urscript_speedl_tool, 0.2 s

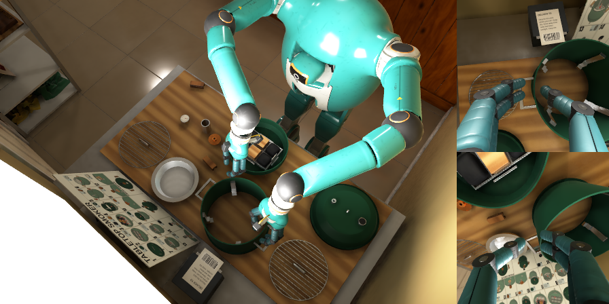R -61 1042 440, -25 95 -21, 45 -8 -89, 23, tips 0 -21 146, 12 19 147, -12 20 147. L 29 1040 229, -30 92 -26, -65 0 76, 23, tips 0 21 145, 12 -20 147, -12 -20 147. Base. Camera 2087, -6 90 42, 100 6 0

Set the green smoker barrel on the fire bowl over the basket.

speedl(in_tool([-0.168, 0.056, 0.065, -0.02, -0.21, -0.63]), a=5) # right
rq_move(207) # right
set_thumb([0.000, 0.000, 0.000]) # right
set_index([0.000, 0.000, 0.000]) # right
set_middle([0.000, 0.000, 0.000]) # right
speedl(in_tool([0.000, 0.000, 0.000, 0.00, 0.00, 0.00]), a=5) # left
rq_move(207) # left
set_thumb([0.000, 0.000, 0.000]) # left
set_index([0.000, 0.000, 0.000]) # left
set_middle([0.000, 0.000, 0.000]) # left
set_base([0.000, 0.000, 0.00])
